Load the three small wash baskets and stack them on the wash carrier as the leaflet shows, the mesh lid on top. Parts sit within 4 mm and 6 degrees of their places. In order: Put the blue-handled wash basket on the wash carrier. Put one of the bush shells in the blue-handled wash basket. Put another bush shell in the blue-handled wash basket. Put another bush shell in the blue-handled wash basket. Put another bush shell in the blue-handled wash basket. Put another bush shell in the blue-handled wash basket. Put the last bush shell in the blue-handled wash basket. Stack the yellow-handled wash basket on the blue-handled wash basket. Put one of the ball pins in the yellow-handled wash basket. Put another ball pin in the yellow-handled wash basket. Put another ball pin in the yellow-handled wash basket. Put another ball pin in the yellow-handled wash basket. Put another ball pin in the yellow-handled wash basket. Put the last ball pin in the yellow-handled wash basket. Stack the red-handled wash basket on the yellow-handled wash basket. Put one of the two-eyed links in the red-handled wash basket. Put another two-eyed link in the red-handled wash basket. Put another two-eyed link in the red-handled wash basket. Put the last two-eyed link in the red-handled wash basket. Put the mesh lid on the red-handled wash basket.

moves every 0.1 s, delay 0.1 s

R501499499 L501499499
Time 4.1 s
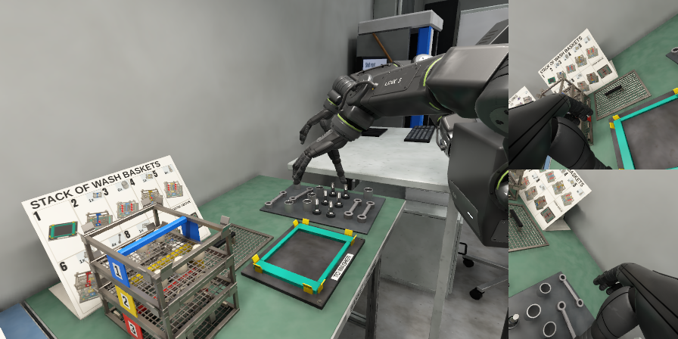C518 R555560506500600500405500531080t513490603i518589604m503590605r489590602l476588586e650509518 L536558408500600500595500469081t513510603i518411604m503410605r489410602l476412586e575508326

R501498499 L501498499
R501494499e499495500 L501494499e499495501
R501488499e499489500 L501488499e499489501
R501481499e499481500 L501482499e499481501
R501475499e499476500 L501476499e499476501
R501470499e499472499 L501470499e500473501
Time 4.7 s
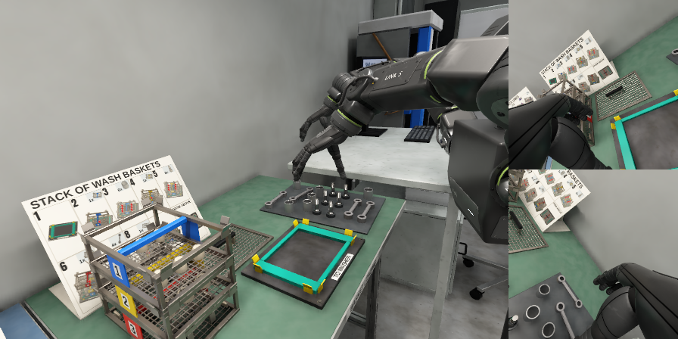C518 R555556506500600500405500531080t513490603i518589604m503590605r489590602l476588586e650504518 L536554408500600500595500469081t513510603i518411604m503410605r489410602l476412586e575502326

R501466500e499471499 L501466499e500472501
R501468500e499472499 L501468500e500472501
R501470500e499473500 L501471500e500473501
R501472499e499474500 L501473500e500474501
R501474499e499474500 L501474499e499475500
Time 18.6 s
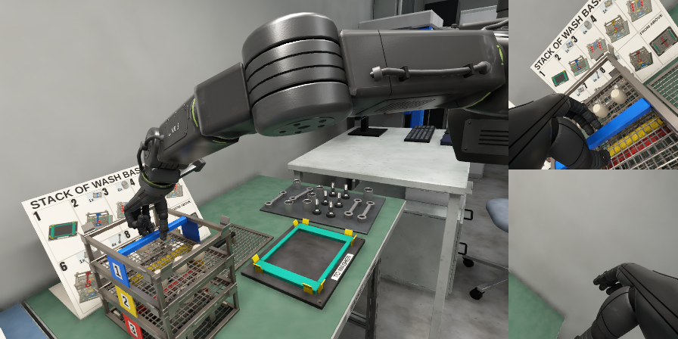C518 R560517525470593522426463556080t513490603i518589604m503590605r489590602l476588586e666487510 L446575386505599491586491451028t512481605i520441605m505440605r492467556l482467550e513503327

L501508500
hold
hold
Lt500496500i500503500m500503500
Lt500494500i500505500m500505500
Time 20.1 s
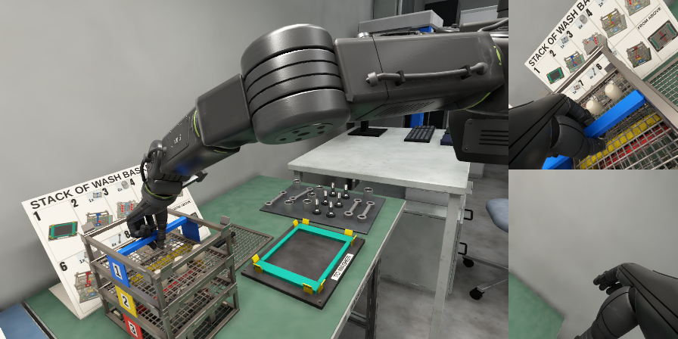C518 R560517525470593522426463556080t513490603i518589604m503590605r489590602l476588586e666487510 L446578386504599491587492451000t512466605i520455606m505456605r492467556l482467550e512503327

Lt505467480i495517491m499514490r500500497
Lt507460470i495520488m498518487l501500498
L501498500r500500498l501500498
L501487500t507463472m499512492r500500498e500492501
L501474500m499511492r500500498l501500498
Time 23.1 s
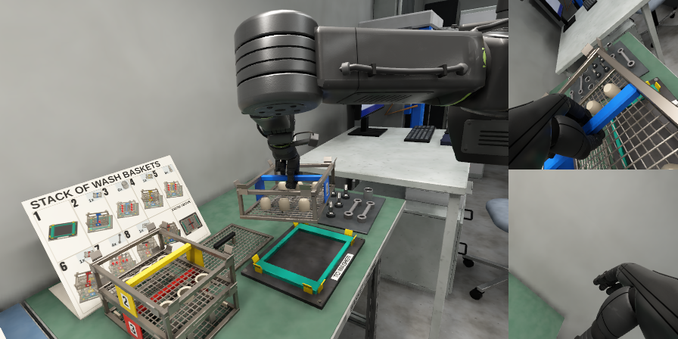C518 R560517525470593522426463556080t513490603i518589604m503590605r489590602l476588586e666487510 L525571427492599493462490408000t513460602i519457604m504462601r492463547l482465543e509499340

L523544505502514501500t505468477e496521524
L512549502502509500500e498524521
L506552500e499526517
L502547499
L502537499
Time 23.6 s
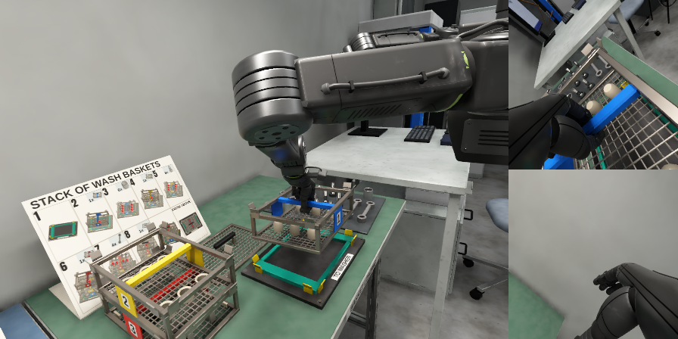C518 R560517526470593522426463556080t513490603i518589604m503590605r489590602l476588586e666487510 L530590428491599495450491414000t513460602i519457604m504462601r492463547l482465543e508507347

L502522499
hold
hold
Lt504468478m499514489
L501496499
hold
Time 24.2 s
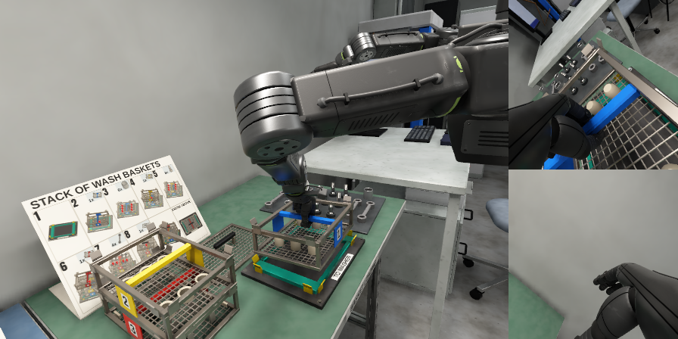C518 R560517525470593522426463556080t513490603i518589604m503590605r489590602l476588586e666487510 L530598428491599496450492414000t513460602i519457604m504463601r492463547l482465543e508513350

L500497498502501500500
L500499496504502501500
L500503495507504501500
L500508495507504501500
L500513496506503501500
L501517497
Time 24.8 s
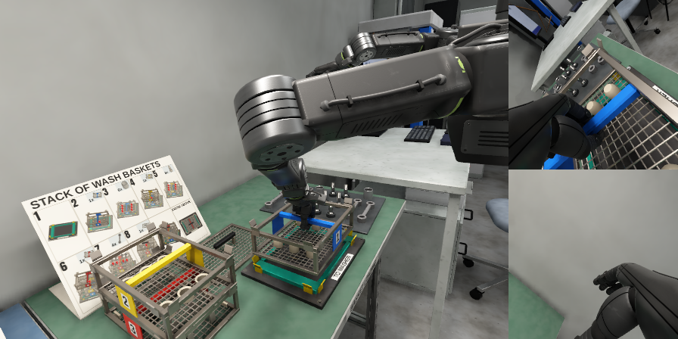C518 R560517525470593522426463556080t513490603i518589604m503590605r489590602l476588586e666487510 L530600428490599502447496415000t513460602i519457604m504463601r492463547l482465543e509515347

L501518498
L502516499
L501510499
L502504499
Lt503469479m499514489
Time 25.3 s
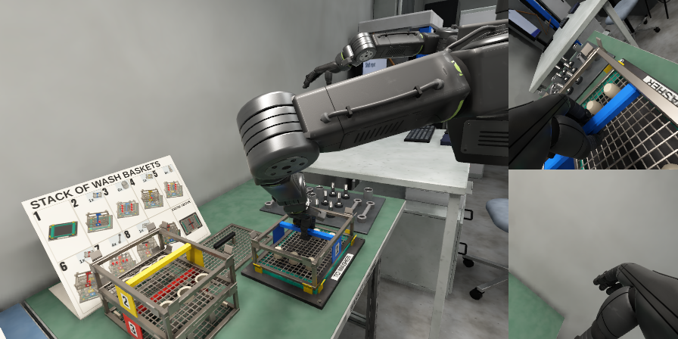C518 R560517525470593522426463556080t513490603i518589604m503590605r489590602l476588586e666487510 L530608427489599505446498416000t513460602i519457604m504463601r492463547l482465543e509519348

Lm499515488
hold
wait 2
Rr500499500
Ri501500500m501500500r500483501l501493503
Ri502500500r501456489l503469505
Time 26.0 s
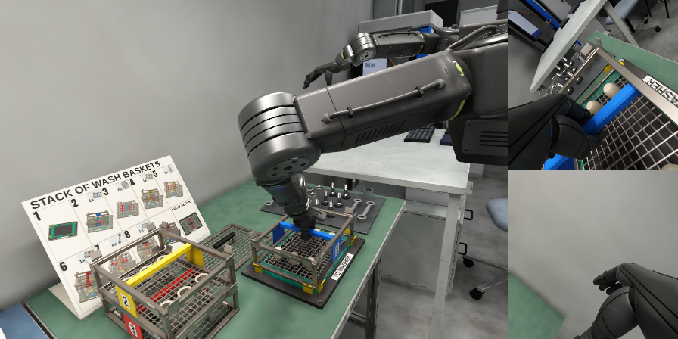C518 R560517525470593522426463556080t513490603i518589604m503590605r489589602l476588586e666487510 L530608427489599505446498416000t513460602i519457604m504463600r492463547l482465543e509520348

Rm502500500r502447464l506449489
Rr502463455l505453465
Rr501486465l504476460
Rl501496474 Li496520488
Rr500500496l500500493 Lt502470479i495519488m498514488
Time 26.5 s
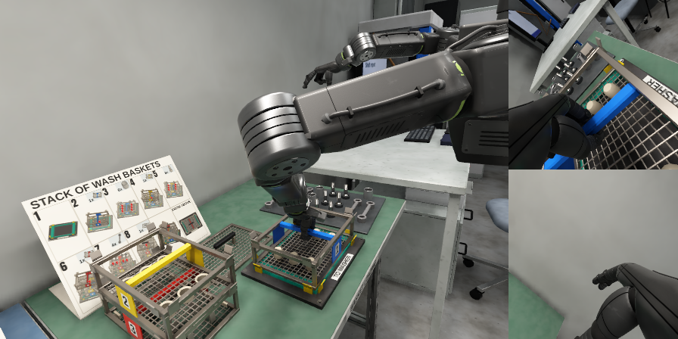C518 R560517525470593522426463556080t513490603i520589604m505590605r491534558l482532555e666487510 L530608427489599505446498416000t513460602i519457604m504463600r492463547l482465543e509520348

Rt500502501i500495501m500497500r500500498l500500498 L501503499t501477485i497514492m499511491
Rt500508501i500489501m500492500 Lt499493496i500504499m500504498
Rt500511501i500486501m500488500l500501498 Lt499503499i501497501m499499500
Rt500512501i500488500m500488500 Lt498504499i502496501m499497501
Rt500512500i500490500m500488500 Lt498504500i501496501m499496501
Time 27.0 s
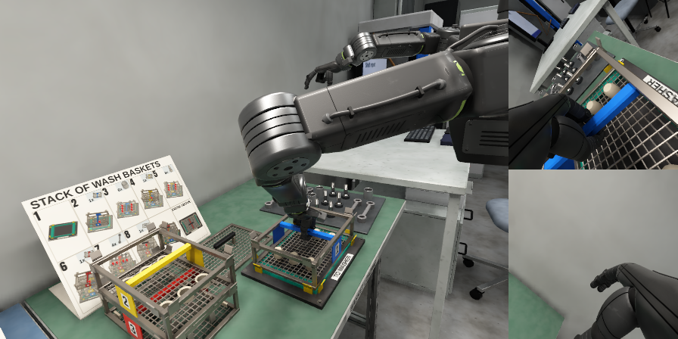C518 R560517525470593522426463556067t513498605i520576606m505580605r491533556l482533550e666487510 L530608428489599506446499416000t513462602i520456605m504462600r492463547l482465543e509520348

Rt500510500i500496500m500494500 Lt498504500i501496501m499496501
Rt500504500i500497500m500495500 Lt498508501i500494500m499493502r500500502l500501501
Rt500501500m500499500 Lt498515502i500489500m500484504r500501504l500500502
Rt500512499i500493499m500493499r500500499l500500499 Lt499514502m501484504r500503506l500501503
Rt500501500i500499500m500498500r500501500l501500500 Lt500511502m501488503r500502506l501502505
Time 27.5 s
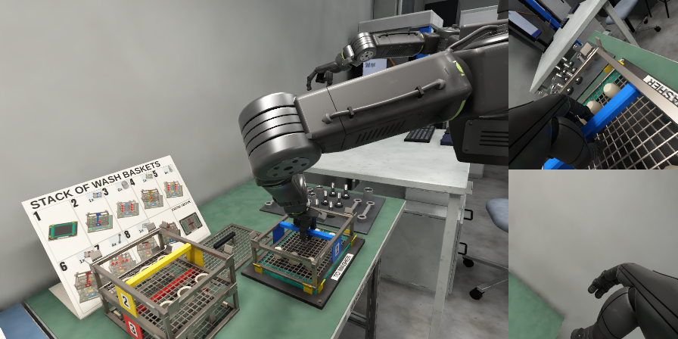C518 R560517525470593522426463556050t513508605i520570605m505571605r491533555l482533550e666487510 L530608428489599506446498416007t511470602i521448605m503454602r492464548l481465544e509520348

Rt500511499i500495500m500494499 Li499497500m502494501r499501505
Rt500496500i500503500m500501500r500500501l500500501 Lt501502501r499501506l500500502
R501501499 L501500498r499500507l500500501
R505510497498500498500 L501490498m500499500r500500507l500500501
R511521494496500497500 L501476498r500499506l501501502e498484496
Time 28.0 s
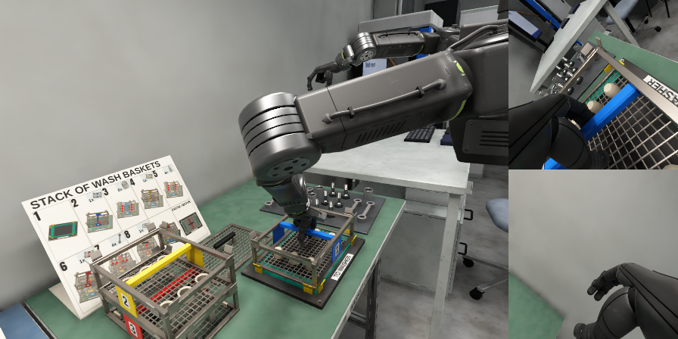C518 R560517525470593522426463556044t513512604i520568605m505568605r492534556l482533550e666487510 L530607427489599506446499416027t512481604i520441605m505442605r491467556l482467549e509519348

R518535489493500494500 L501457499t501499500i500501500r500500502
R524545483490500492500 L501442499500500499500r500499498
R526552477488499490500 L502433499500498499500m501500500r500499497
R526556473487499489500 L501429498501495498500r500499497e501467478
R525557472486499489500 L498430497502488497500r500500498e504469476
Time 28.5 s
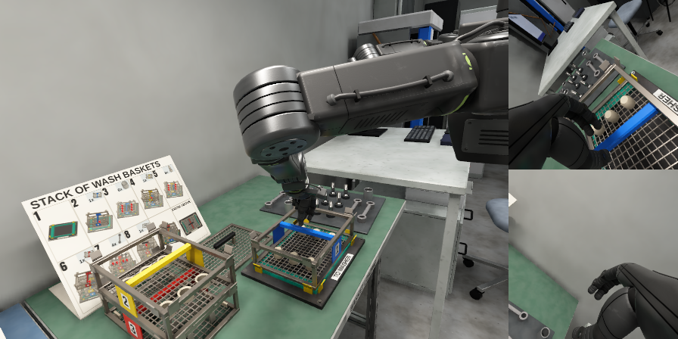C518 R568534520480597511422477559046t513510604i520569605m505568605r492534556l482533551e671493510 L530588427489599505447499415026t513480604i520442605m505441605r491466558l482467550e509507341

R525558472486500489500 L495434495503482496500e506472471
R527558476486500491500 L492440493504478495500r500500499e508478467
R530559481488500493500e513522497 L490445491505476496500r500500499
R533560489490500495500e519524495 L487451490506476496500
R535560497492500497500e522524492 L485455490506476496500
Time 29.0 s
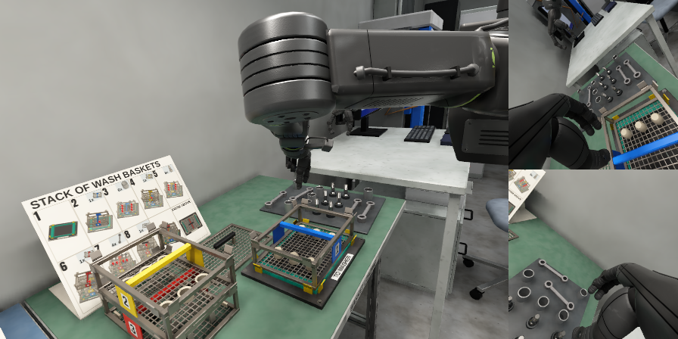C518 R580559509493599492421499561046t513510604i520569605m505568605r492534556l482533551e676501509 L527562425492599508472506404026t513480604i520442605m506441605r491466556l482467550e513498328

R536559504493500500500e524520488 L482458490506476497500
R537558509495500502500 L479461491506476497500
R538558512497500503500 L476463491506476498500
R539557513498500504500 L474466491507476499500
R537556511499500504500 L472468491507476499500
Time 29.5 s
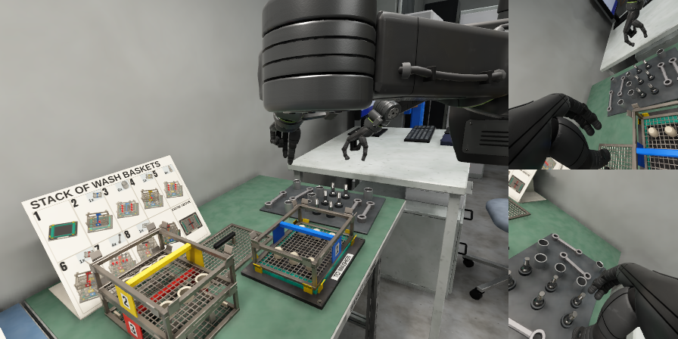C518 R595584512493598484421504561046t513510604i520569605m505568605r492534556l482533551e686509505 L518545422493599515507515401026t513480604i520442605m506441605r491466556l482467550e517497317

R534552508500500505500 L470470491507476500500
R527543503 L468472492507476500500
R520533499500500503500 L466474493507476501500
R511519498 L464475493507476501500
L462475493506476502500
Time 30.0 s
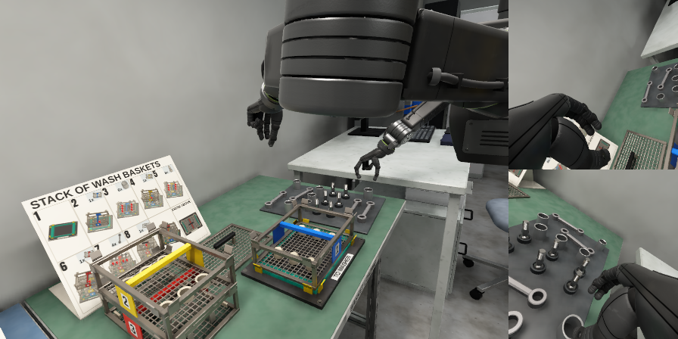C518 R606603515487598483420500560046t513510604i520569605m505568605r492534556l482533551e686511504 L505533419486597521540525412026t513480604i520442605m506441605r491466556l482467550e520496313

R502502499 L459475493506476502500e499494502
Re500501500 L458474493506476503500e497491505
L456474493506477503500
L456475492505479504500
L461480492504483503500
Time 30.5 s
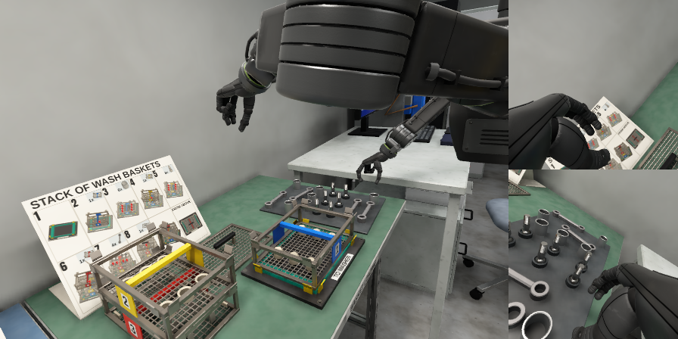C518 R607605515487598483420500561046t513510604i520569605m505568605r492534556l482533551e686511504 L487522416476594523566533433026t513480604i520442605m506441605r491466556l482467550e519494314

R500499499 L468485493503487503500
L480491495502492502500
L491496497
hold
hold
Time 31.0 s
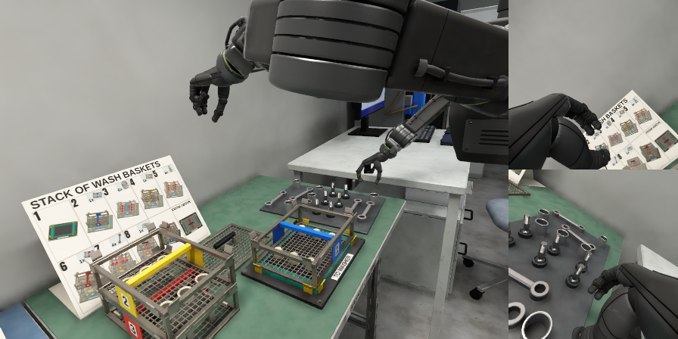C518 R607605515487598483420500561046t513510604i520569605m505568605r492534556l482533551e686511504 L476517414470593523574537444026t513480604i520442605m506441605r491466556l482467550e519493316

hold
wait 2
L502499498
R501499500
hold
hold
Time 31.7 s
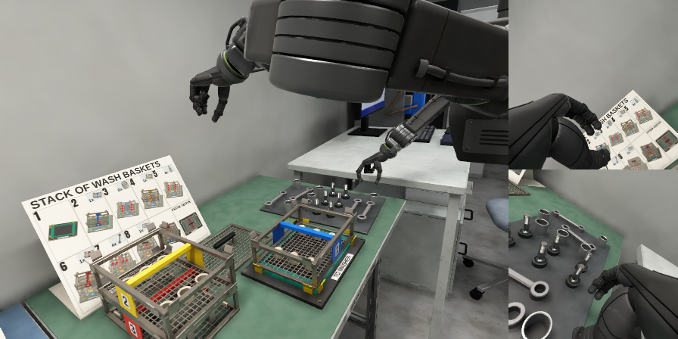C518 R607604515487598483420500561046t513510604i520569605m505568605r492534556l482533551e686511504 L477517413470593523574537444026t513480604i520442605m506441605r491466556l482467550e519493315

hold
R500500493500496500500
R500500487500492500500
R500500480500486500500
R501499477500483500500
R501499475500481500500
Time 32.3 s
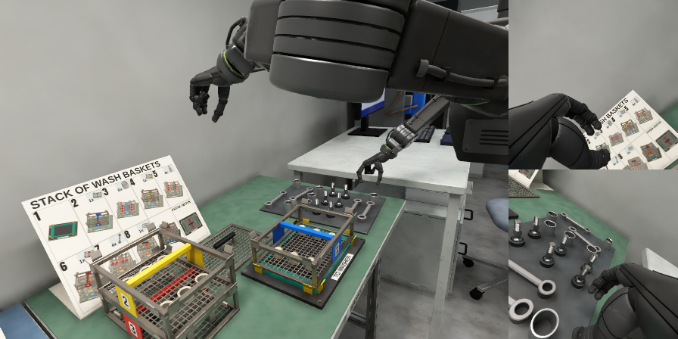C518 R607605511489598482415500552046t513510604i520569605m505568605r492534556l482533551e687511504 L477517413470593523574537444026t513480604i520442605m506441605r491466556l482467550e519493315

R501499476500481500500
R500500479500484500500
R500500482500488500500
R500500487500493500500
hold
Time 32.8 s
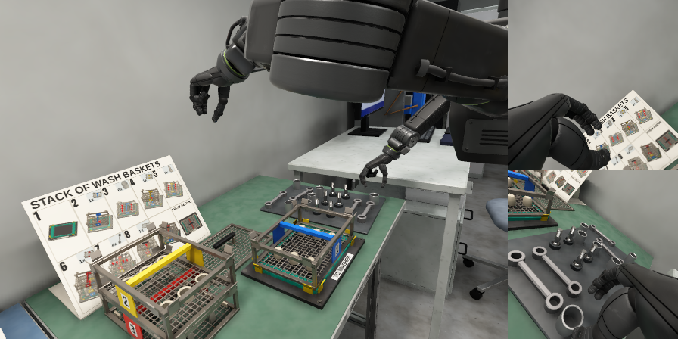C518 R607605502493598480405500531046t513510604i520569605m505568605r492534556l482533551e687511504 L477517413470593523574537444026t513480604i520442605m506441605r491466556l482467550e519493315

hold
hold
hold
R500507499
R500515499500499500500
R500522498
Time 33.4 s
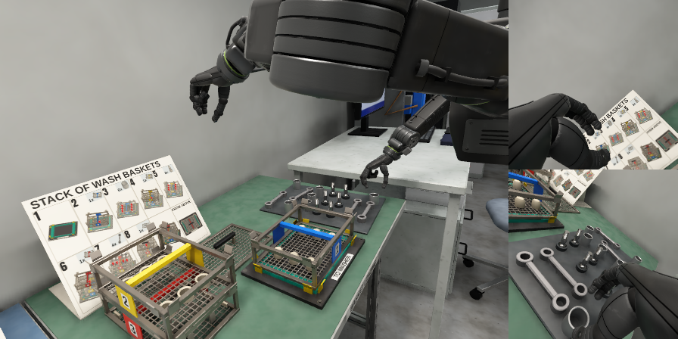C518 R607605501494598480405500530046t513510604i520569605m505568605r492534556l482533551e687511504 L477517413470593523574537444026t513480604i520442605m506441605r491466556l482467550e519493315

R500524498
R500523498
R501519499
R501512499
hold
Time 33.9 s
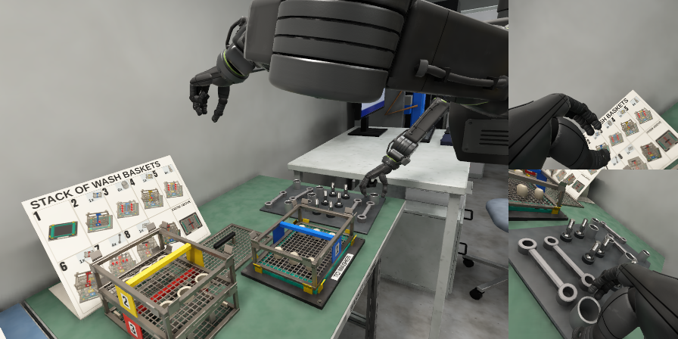C518 R607615501494598480404500529046t513510604i520569605m505568605r492534556l482533551e681517506 L477517413470593523574537444026t513480604i520442605m506441605r491466556l482467550e519493315

hold
R500500499
hold
hold
Rt500506500i500495500m500496500
hold
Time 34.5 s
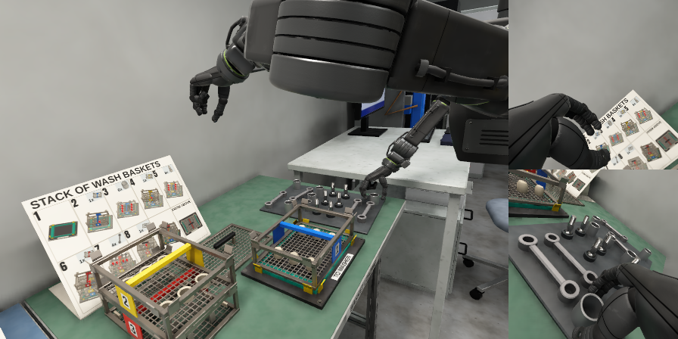C518 R607616501494598480404500529044t513511604i520568605m505568605r492534556l482533551e681517506 L477517413470593523574537444026t513480604i520442605m506441605r491466556l482467550e519493315

Ri500495500m500496500
Rt500504500i500495500m500496500
Rt500504500m500496500
Ri500496500m500496500
Rt500504500i500496500m500496500
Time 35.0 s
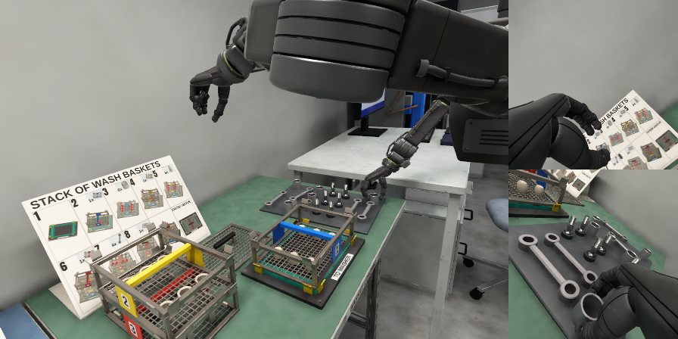C518 R607616501494598480404500529030t513518605i520560605m505561605r492534556l482533551e681517506 L477517413470593523574537444026t513480604i520442605m506441605r491466556l482467550e519493315

Rt500499500i500496500m500496500
Rt500503499i500499500m500499500r500500499
Rt500510498i500498499m500498499r500500498l501500498
Rt501517496i500496499m500496498r500500497
Ri499494499m500494498
R501493499i499492499m500492498r500500498l501500498
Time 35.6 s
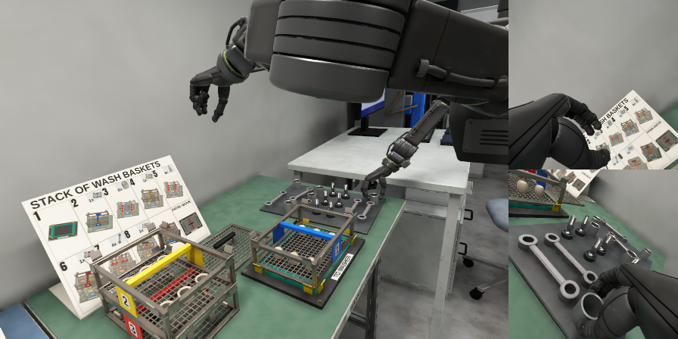C518 R607616501494598480404500529027t513520604i520560605m505561605r492534553l482533549e681517506 L477517413470593523574537444026t513480604i520442605m506441605r491466556l482467550e519493315

R501482499i499491498r500500498
R501468500r500500498l500500498
R500458499i499492498r500500498l500500498
R497454495500499501500
R492456488500497501500r500500498l500500498
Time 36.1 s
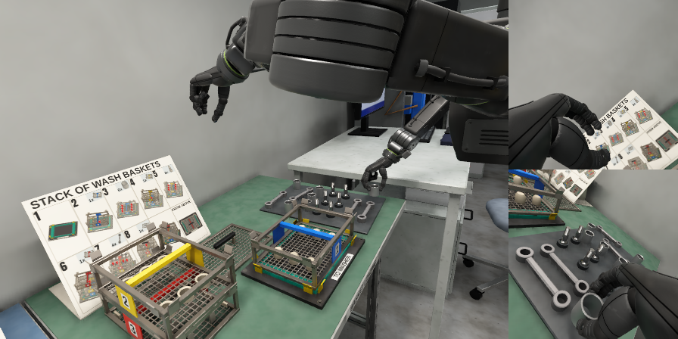C518 R607605501494598481404500529027t513520604i520559605m505560605r492533551l482533546e685512505 L477517413470593523574537444026t513480604i520442605m506441605r491466556l482467550e519493315

R484461480500495501500
R474465470501493501500
R464470463501492502500t502514497r500501498l500501498e481500511
R456475457502491502500e468504519 Le499501501
R453480454501490502500 L500500499
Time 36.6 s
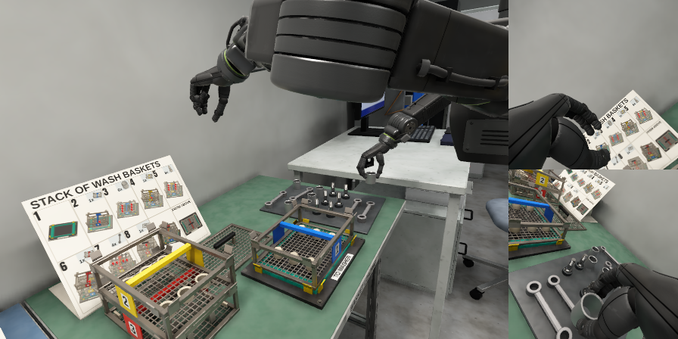C518 R596589489494598482402498520027t513519604i520559605m505559605r492534548l482534543e685510505 L477517413470593522574537444026t513480604i520442605m506441605r491466556l482467550e519493315

R451484451501489502500
R451487451501489503500
R451489450502489503500r500501499l500501500
R452491450502489502500
R453493449501488501500
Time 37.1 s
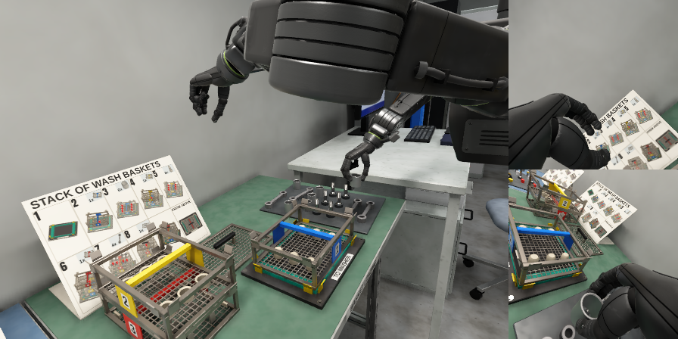C518 R578584471494598483400495506027t513519604i520559605m505559605r492535547l482535543e667514512 L476517413470593522574537444026t513480604i520442605m506441605r491466556l482467550e519494315

R453494448501488501500e423510503
R455496447501488500500
R457497445500488500500
R458498444500488499500
R459500443499488499500e428507479
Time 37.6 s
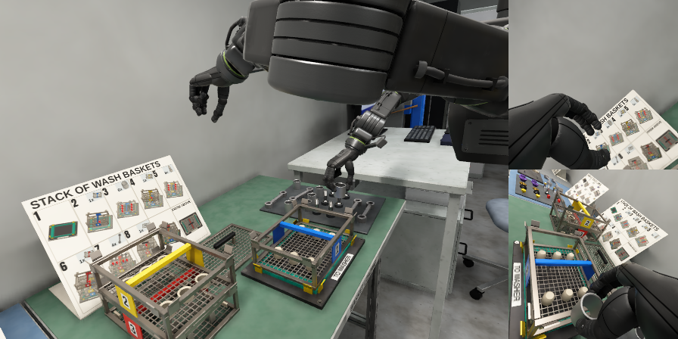C518 R559583449498599483401496488027t513519604i520559605m505559605r492535547l482535543e635518512 L476517413470593522574537444026t513480604i520442605m506441605r491466556l482467550e519493315

R460502443499488499500e430505473
R461505444499489499500e435505469
R461508444499489499500e439506464
R462513446499490499500e444509460
R464519449498491499500e450512457
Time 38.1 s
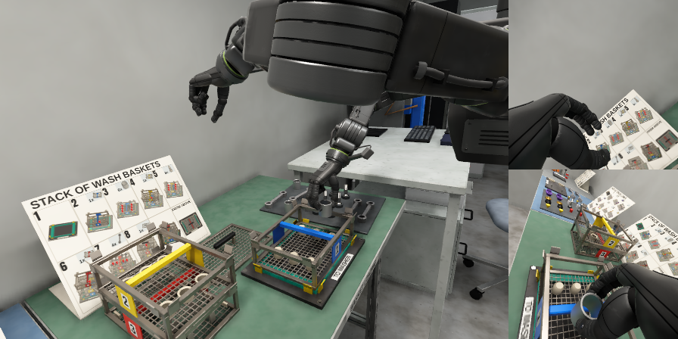C518 R540585422504598482404499470027t513519604i520559605m505559605r492535547l482535543e602522497 L476517413470593523574537444026t513480604i520442605m506441605r491466556l482467550e519493315

R469525456498492499500
R476530466499494499500
R484532478499495500500
R491532489
R497525497499498501500
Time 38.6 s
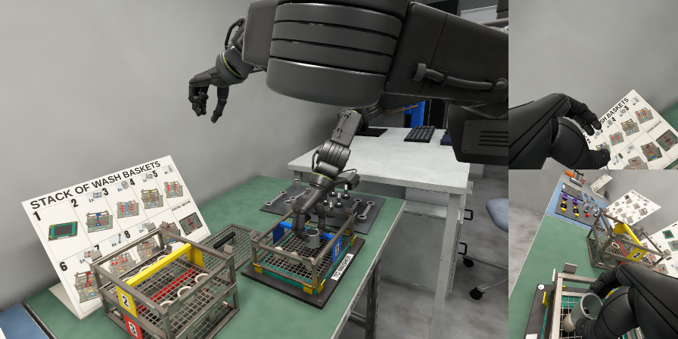C518 R530597407508598481408500461027t513519604i520559605m505559605r492535547l482535543e590529483 L476517413470593523574537444026t513480604i520442605m506441605r491466556l482467550e519493315

R500516501
R501506502500500500500
hold
hold
hold
hold
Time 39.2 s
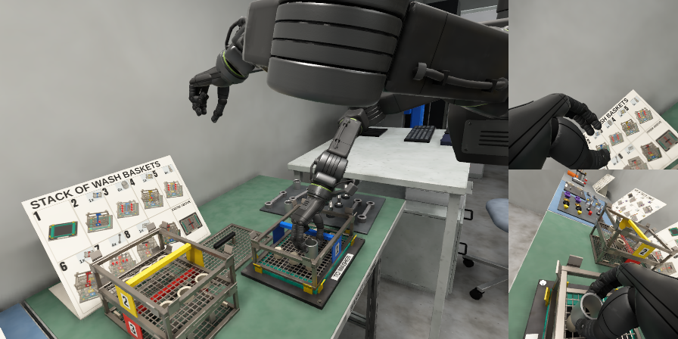C518 R530601408508598481408500461027t513519604i520559605m505559605r492535547l482535543e590531482 L476517413470593523574537444026t513480604i520442605m506441605r491466556l482467550e519494315

hold
hold
R502499501
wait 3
R502506499501500502500
R502513499502500503500
R503519499
R502520499
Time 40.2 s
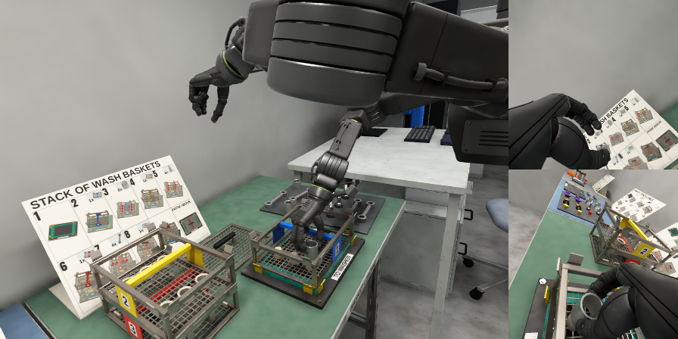C518 R530603408507598482408499461027t513519604i520559605m505559605r492535547l482535543e591533481 L476517413470593523574537444026t513480604i520442605m506441605r491466556l482467550e519494315

R502518499
R502514500
R502508501
R502504501t500514497r499501500
hold
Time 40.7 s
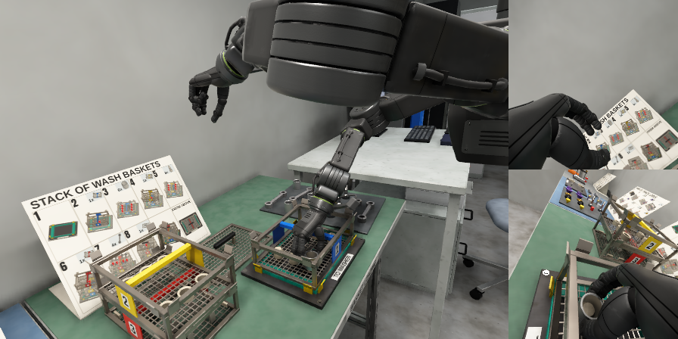C518 R530610407506598482408498461027t513520604i520559605m505559605r492535547l482535543e592538479 L476517413470593523574537444026t513480604i520442605m506441605r491466556l482467550e519493315

R502500500
hold
hold
Rt500507499i500496499m500497499
Rt501500500i500500501m500499500
Rt500499500i500501500m500501500
